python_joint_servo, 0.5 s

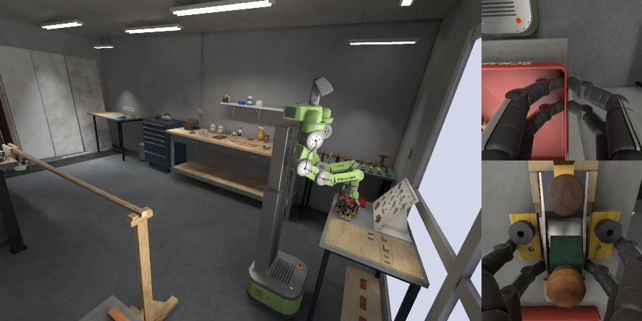R joints -47 -11 63 42 143 114 9, 372 123 27, 0 2 -100, -100 0 0, 121, tips 18 -64 145, 18 73 146, -18 37 147, -18 -29 146. L joints 40 -28 55 72 138 123 4, 341 412 13, 1 0 -100, 6 100 0, 1, tips 18 13 144, 18 -4 144, -18 -3 144, -18 15 145. Torso joints 834. Base. Camera 301 -1441 766, -44 84 -32, 87 49 8
right.servo_j([-0.823, -0.193, 1.097, 0.738, 2.498, 1.996, 0.163])
right.gripper.move(0.121)
right.move_thumb(0.018, -0.064, 0.145)
right.move_index(0.018, 0.073, 0.146)
right.move_middle(-0.018, 0.037, 0.147)
right.move_ring(-0.018, -0.029, 0.146)
left.servo_j([0.693, -0.491, 0.959, 1.264, 2.405, 2.143, 0.074])
left.gripper.move(0.001)
left.move_thumb(0.018, 0.013, 0.144)
left.move_index(0.018, -0.004, 0.144)
left.move_middle(-0.018, -0.003, 0.144)
left.move_ring(-0.018, 0.015, 0.145)
torso.move(0.834)
base.move(0.000, 0.000, 0.000)

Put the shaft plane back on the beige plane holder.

right.servo_j([-0.823, -0.192, 1.097, 0.735, 2.496, 1.999, 0.162])
right.gripper.move(0.126)
right.move_thumb(0.018, -0.073, 0.146)
right.move_index(0.018, 0.074, 0.147)
right.move_middle(-0.018, 0.071, 0.146)
right.move_ring(-0.018, -0.070, 0.147)
left.servo_j([0.692, -0.491, 0.961, 1.264, 2.404, 2.145, 0.073])
left.gripper.move(0.031)
left.move_thumb(0.018, 0.024, 0.146)
left.move_index(0.018, -0.023, 0.146)
left.move_middle(-0.018, -0.022, 0.146)
left.move_ring(-0.018, 0.025, 0.145)
